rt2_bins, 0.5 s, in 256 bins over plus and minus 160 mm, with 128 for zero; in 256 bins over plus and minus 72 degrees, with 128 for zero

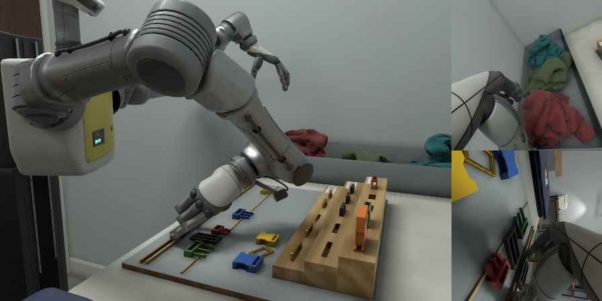R 388 -276 30, -66 27 -70, -41 -91 4, 39, tips 12 12 134, 16 88 135, 7 47 80, -11 43 71. L 591 325 294, 0 0 -100, -100 0 0, 104, tips 9 10 133, 25 -112 135, 6 -113 135, -11 -113 131. Base. Camera 490 -987 329, -3 98 -19, 100 3 0

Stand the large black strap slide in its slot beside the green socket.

0 128 128 128 128 128 128 178 128 129 128 128 123 128 128 128 128 128 128 128 128 128 128 128 128 128 0 128 128 128 128 128 128 128 128 128 128 128 128 128 128 128
